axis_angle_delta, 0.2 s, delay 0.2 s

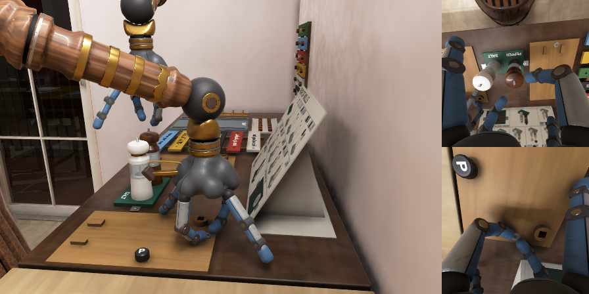R 761 -206 9, 1 0 -100, 57 82 0, 12, tips 0 -16 164, 141 0 162, 0 16 164, -145 0 158. L 563 49 195, 1 0 -100, -65 76 0, 62, tips 0 40 172, 131 0 169, -1 -41 171, -132 0 168. Base. Camera 863 -802 390, -11 95 -30, 99 11 -1

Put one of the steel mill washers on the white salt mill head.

right position: 0.0 0.0 0.2; gripper: 0.0; thumb: 0.0 0.4 -0.3; index: -0.8 0.0 0.6; middle: 0.0 -0.6 -0.4; ring: 1.3 0.0 1.0
left position: -2.4 6.3 -1.4; rotation: 0.13 -0.08 0.99 6.1; gripper: 6.1; thumb: 0.0 0.0 -0.1; index: 1.4 0.0 -1.1; middle: 0.1 0.1 0.0; ring: -1.3 0.0 -1.0
base: 0.0 0.0 0.0
